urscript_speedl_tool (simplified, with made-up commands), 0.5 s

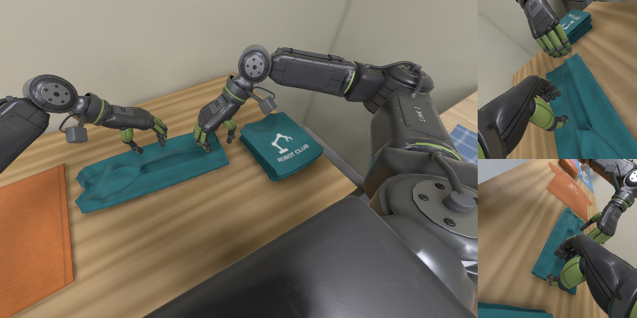R -56 404 336, 1 100 1, -92 1 -39, 46, tips 15 16 124, 21 77 126, 4 77 126, -13 78 122, -28 79 110. L -248 412 335, 0 100 -1, -86 0 -50, 45, tips 15 -17 125, 21 -77 125, 4 -77 125, -12 -78 121, -28 -79 109. Base. Head -28 55. Camera 495, 0 82 57, 100 0 0

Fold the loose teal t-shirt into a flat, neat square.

right: speedl(in_tool([0.005, 0.003, 0.044, 0.00, 0.00, 0.00]), a=5)
right: rq_move(133)
right: set_thumb([0.000, 0.000, 0.000])
right: set_index([0.000, 0.000, 0.000])
right: set_middle([0.000, 0.000, 0.000])
right: set_ring([0.000, 0.000, 0.000])
right: set_little([0.000, 0.000, 0.000])
left: speedl(in_tool([-0.030, -0.178, 0.006, 0.00, -0.01, 0.20]), a=5)
left: rq_move(133)
left: set_thumb([0.000, 0.000, 0.000])
left: set_index([0.000, 0.000, 0.000])
left: set_middle([0.000, 0.000, 0.000])
left: set_ring([0.000, 0.000, 0.000])
left: set_little([0.000, 0.000, 0.000])
set_base([0.000, 0.000, 0.000])
set_head([0.00, 0.00])
